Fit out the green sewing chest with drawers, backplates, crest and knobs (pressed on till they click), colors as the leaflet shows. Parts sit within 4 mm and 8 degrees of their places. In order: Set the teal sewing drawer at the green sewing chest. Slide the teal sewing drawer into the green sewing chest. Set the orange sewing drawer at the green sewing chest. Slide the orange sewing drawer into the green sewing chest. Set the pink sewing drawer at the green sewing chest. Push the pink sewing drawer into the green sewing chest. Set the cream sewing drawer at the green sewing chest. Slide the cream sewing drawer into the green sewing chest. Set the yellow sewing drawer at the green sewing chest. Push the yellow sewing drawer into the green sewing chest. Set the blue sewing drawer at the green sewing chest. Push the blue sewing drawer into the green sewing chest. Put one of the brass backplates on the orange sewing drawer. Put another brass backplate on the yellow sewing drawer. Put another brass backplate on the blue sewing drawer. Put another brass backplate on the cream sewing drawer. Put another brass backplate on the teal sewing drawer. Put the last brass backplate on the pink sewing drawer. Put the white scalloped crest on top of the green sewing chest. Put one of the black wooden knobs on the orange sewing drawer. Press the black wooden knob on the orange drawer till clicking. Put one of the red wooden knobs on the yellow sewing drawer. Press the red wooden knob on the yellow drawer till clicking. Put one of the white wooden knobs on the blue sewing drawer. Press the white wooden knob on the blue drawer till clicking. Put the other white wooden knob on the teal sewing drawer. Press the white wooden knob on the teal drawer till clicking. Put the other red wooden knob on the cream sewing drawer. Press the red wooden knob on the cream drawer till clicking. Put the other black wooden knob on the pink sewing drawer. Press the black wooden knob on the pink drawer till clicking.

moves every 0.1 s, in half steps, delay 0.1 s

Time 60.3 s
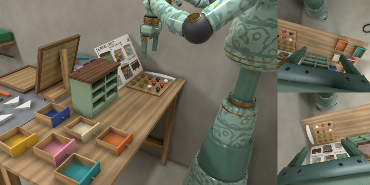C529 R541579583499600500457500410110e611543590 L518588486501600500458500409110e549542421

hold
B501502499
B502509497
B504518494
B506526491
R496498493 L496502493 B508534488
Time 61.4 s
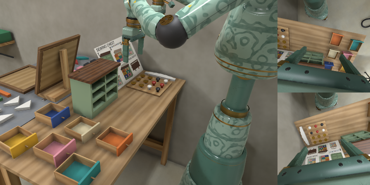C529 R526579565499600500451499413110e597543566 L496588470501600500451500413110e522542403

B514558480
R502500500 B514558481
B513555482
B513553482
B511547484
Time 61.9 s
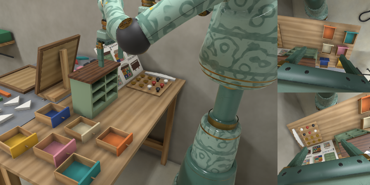C529 R512579549499600500445500417110e582543545 L475588456501600500445500416110e496542388

B510541486
B508533489
B506525491
B504516494
B502508498
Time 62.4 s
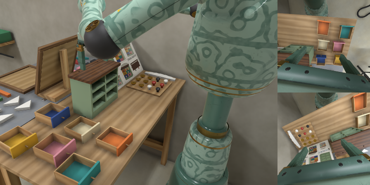C529 R503579541500600500441500419110e574543534 L463588450501600500442500419110e482542381

hold
hold
hold
hold
hold
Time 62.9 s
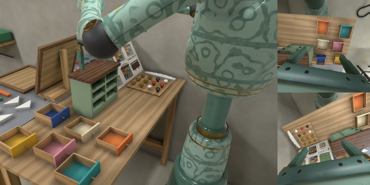C529 R504579541499600500441500419110e573543534 L463588449501600500442500419110e481542380

hold
R502506500e502502509 L502506500e495498497
R502516500e504504516 L502516500e489500495
R502524500e504512517 L500524500e487506495
R500532500e502520515 L499532498e489516495
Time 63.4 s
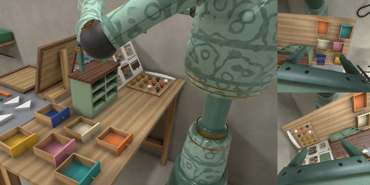C529 R504582541499600500441500419110e574544537 L463591450501600500442500419110e480542380

R500540500e503528513 L500540498e491524496
R500548500e503532511 L502548499e493530496
R500550500e504534509 L500550500e494534499
R502546500e504536509 L500546500e494534499
R502544499e502536509 L500544500e494536499
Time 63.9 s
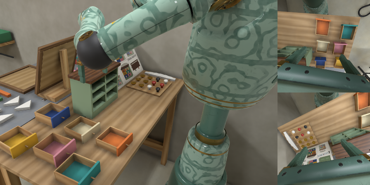C529 R504595541500600500441500419110e575553539 L463604449501600500442500419110e478550379

R500542498e502536509 L500542500e494536499
R500542500e500536508 L502542500e494536499
R500542500e500536508 L502542499e494536499
R502540500e500536508 L500540498e494536499
R502542500e501538506 L500542500e496538499
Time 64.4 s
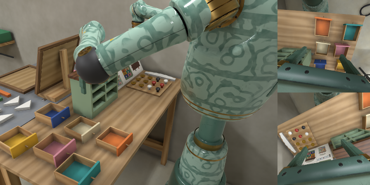C529 R504607541500600500441500419110e575563542 L463615449501600500442500419110e476560379

R500540500e501536506 L500540500e496536499
R500540498e500534508 L500538500e496534499
R500538498e500534508 L502538500e494534499
R502542500e500538508 L502542499e496538499
R502540500e500538508 L500540500e496538499
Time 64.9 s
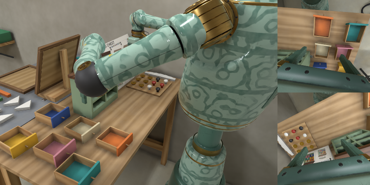C529 R503618541499600500441500419110e576572543 L463626449501600500442500419110e475570378

R500542500e500536508 L500542500e494538501
R500544500e498538508 L502544500e494538501
R500544500e500540508 L502544499e494540499
R500542498e500538508 L500542498e494538499
R502542499e500536508 L500542500e494536501
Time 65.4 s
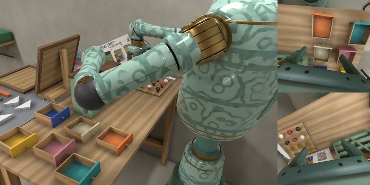C529 R503629541499600500442500419110e576583546 L463638449501600500442500419110e474580378

R502540500e500534510 L500540500e494536501
R500538500e498534510 L500538500e494536501
R500538500e498534510 L500538500e494536501
R500540500e500534510 L502540500e494536501
R502540500e499534512 L502540499e492536498
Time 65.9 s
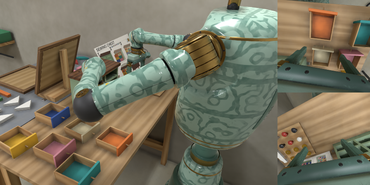C529 R503640541499600500442500419110e576592548 L463649450501600500442500419110e472589378

R502538500e499532514 L500538498e492534498
R500534498e499528514 L500536500e490532500
R500528498e496526516 L500528500e490530500
R500518500e499514514 L500518500e490520500
R502510500e500502510 L500510498e494508499
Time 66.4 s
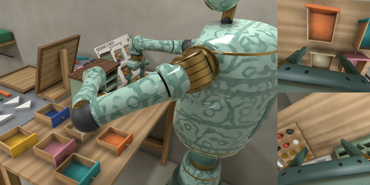C529 R503649541499600500441500419110e575599552 L463657449501600500442500419110e470597378

Re499494504 Le498498500
hold
hold
L502502500
hold
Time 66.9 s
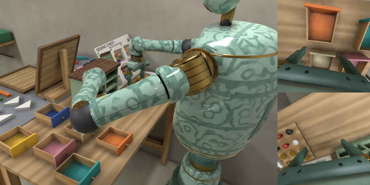C529 R504649541499600500442500419110e575598553 L463658449501600500442500419110e469597378

L501500496498504501460
L499500487495512503460
L497502479493522504460
L495502472490528506460
L494502468488532507500
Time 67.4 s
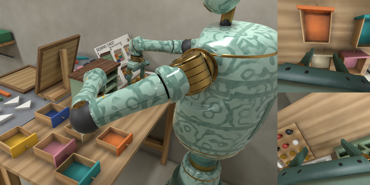C529 R504649541499600500442500419110e575598553 L462658445497600495431495428032e470596376

L492502467485536509500
L494502468485536509500
L494502468485534509500
L494502468485534509500
L492502467485534509500
